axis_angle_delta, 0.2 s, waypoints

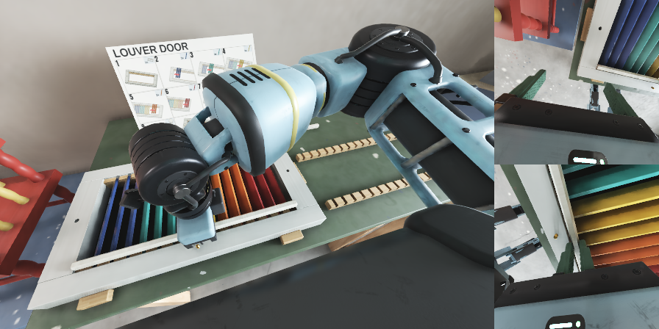R 342 25 906, 0 -2 -100, 100 0 0, 12. L 341 351 1029, 0 0 -100, 0 -100 0, 110. Base. Camera 204 -21 1256, 61 -18 -77, -28 -96 0

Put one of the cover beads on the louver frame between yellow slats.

right position: 0.0 0.2 -0.1; gripper: 0.0
left position: 0.0 0.0 0.0
base: 0.0 0.0 0.0
